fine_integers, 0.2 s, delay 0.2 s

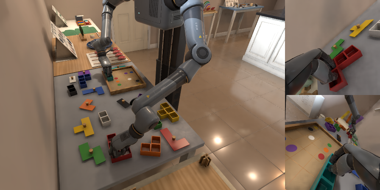R 314 -216 50, 2 5 -100, 24 97 5, 0, tips 16 39 124, 24 56 124, 6 55 125, -13 42 57. L 604 378 32, 7 -4 -100, -93 35 -8, 15, tips 17 -31 124, 25 -63 125, 6 -63 124, -13 -40 67. Base. Camera 801 772 674, -50 -62 -61, -77 63 0
31413,-21557,5018,3830,31013,757,0,1621,3917,12367,2428,5572,12413,560,5478,12487,-1346,4196,5715,60389,37763,3163,-17607,25541,-1076,1473,1697,-3131,12360,2491,-6251,12461,560,-6258,12431,-1310,-4019,6671,0,0,0

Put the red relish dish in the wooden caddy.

31444,-21619,4941,3833,31004,737,0,2021,6518,11267,2328,4273,11913,560,4178,11887,-1346,4296,5615,60362,37795,3182,-17608,25538,-1075,1116,1697,-3431,12360,2491,-5951,12461,560,-6058,12431,-1308,-3992,6728,2,-1,-3
